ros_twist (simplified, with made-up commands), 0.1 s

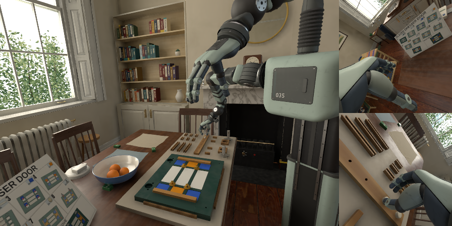R 33 -645 73, -1 0 -100, 69 -72 0, 23, tips 13 21 104, 20 57 105, 5 57 105, -8 34 55. L 554 71 484, 0 0 -100, -100 0 0, 81, tips 13 10 103, 18 -89 104, 3 -89 105, -11 -90 102. Base. Camera 802 386 539, -42 -88 -23, -90 44 -6

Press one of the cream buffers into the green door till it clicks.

right_twist: {linear: {x: -0.022, y: -0.024, z: -0.021}, angular: {x: -0.01, y: -0.03, z: -0.14}}
right_gripper: {position: 0.023}
right_thumb: {thumb_x: 0.000, thumb_y: 0.000, thumb_z: 0.000}
right_index: {index_x: 0.000, index_y: 0.000, index_z: 0.000}
right_middle: {middle_x: 0.000, middle_y: 0.000, middle_z: 0.000}
right_ring: {ring_x: 0.000, ring_y: 0.000, ring_z: 0.000}
left_twist: {linear: {x: 0.000, y: 0.000, z: 0.000}, angular: {x: 0.00, y: 0.00, z: 0.00}}
left_gripper: {position: 0.081}
left_thumb: {thumb_x: 0.000, thumb_y: 0.000, thumb_z: 0.000}
left_index: {index_x: 0.000, index_y: 0.000, index_z: 0.000}
left_middle: {middle_x: 0.000, middle_y: 0.000, middle_z: 0.000}
left_ring: {ring_x: 0.000, ring_y: 0.000, ring_z: 0.000}
cmd_vel: {linear: {x: 0.000, y: 0.000}, angular: {z: 0.00}}
